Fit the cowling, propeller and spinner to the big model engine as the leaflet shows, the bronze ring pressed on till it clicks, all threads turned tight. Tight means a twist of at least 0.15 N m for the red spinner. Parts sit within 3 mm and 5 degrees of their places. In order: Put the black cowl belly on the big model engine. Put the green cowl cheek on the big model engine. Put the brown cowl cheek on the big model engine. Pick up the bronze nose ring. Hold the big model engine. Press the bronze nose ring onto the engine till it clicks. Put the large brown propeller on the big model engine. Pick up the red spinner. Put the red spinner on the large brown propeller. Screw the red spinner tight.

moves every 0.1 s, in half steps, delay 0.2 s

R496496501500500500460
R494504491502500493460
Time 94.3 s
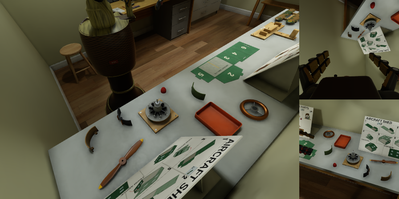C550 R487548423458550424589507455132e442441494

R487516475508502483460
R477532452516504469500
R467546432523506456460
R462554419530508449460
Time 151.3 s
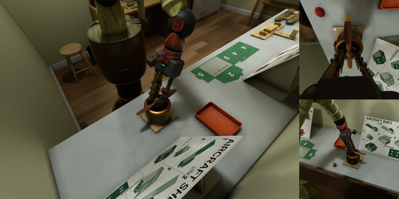C550 R500608347471593478560500420038e479465419

hold
hold
R497476503
R497456505499500498509
R500446516501496489500
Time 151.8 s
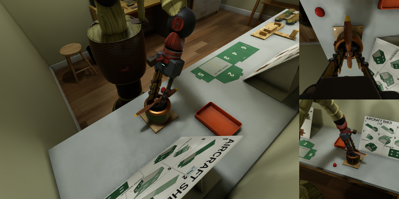C550 R500608346471593478560500420041e479465419

R501458535503490479500
R504478561503482464500
R510500584503476456500
R514526600501472458500
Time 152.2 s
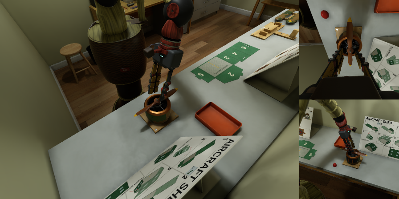C550 R501600349478595478562496422045e474458425

R517546601502470470500
R519558592511470489500
R519558580521470507500
R517552564526472514500
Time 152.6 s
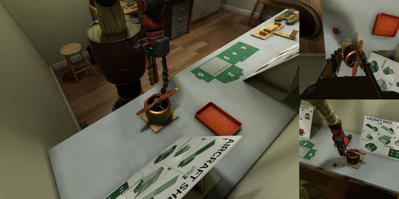C550 R503603365505597478571481432050e465451434

R512544553527478516500
R506538538520484511500
R502532524512490507500
R500526515
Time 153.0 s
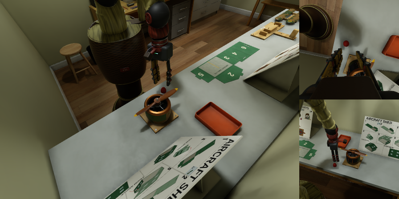C550 R507614380504600492583492445050e472456429

R500516506
hold
R496500501
hold
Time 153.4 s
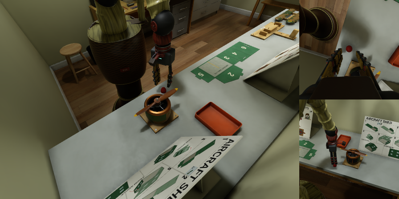C550 R508620384500600500586500450050e476460426

hold
hold
R501516502
R501536504
R499550504
